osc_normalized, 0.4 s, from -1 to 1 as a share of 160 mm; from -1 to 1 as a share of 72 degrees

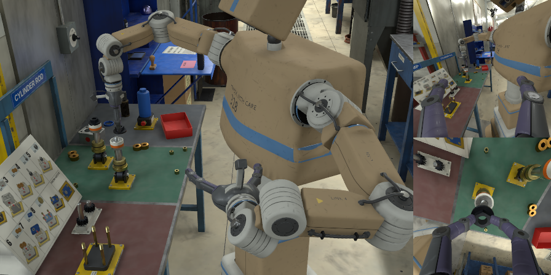R 336 -552 252, 0 0 -100, -25 -97 0, 23, tips 0 -19 145, 0 20 146. L 280 257 485, -22 -97 -7, -97 23 -6, 126, tips 0 75 146, 0 -74 147. Base. Camera 641 1046 1013, -34 -82 -46, -92 39 -3

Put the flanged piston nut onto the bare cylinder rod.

[0.070, -0.035, -0.115, -0.002, 0.003, 0.045, 0.87, 0.000, 0.000, 0.000, 0.000, 0.000, 0.000, 0.004, 0.000, -0.001, 0.000, 0.000, 0.000, -1.00, 0.000, 0.000, 0.000, 0.000, 0.000, 0.000, 0.000, 0.000, 0.000]
